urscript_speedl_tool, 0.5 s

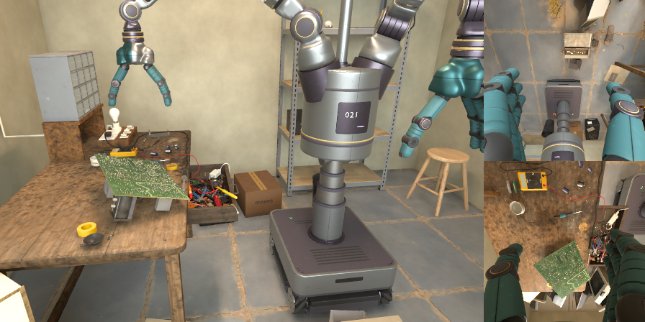R -438 269 1421, 0 100 0, 99 0 13, 202, tips 0 -119 232, 37 116 235, 0 116 235, -37 116 235. L 559 292 849, 0 100 0, -99 0 -13, 202, tips 0 120 232, 37 -117 234, 0 -117 234, -37 -117 234. Camera 1347, 0 36 93, 100 0 0

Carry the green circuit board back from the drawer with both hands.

speedl(in_tool([-0.010, -0.007, -0.001, 0.18, -0.03, 0.16]), a=5) # right
rq_move(23) # right
set_thumb([0.000, 0.025, 0.000]) # right
set_index([0.000, -0.025, 0.000]) # right
set_middle([0.000, -0.025, 0.000]) # right
set_ring([0.000, -0.025, 0.000]) # right
speedl(in_tool([-0.025, 0.052, 0.002, -0.08, 0.02, -0.04]), a=5) # left
rq_move(25) # left
set_thumb([0.000, -0.026, 0.001]) # left
set_index([0.000, 0.029, 0.000]) # left
set_middle([0.000, 0.029, 0.000]) # left
set_ring([0.000, 0.029, 0.000]) # left
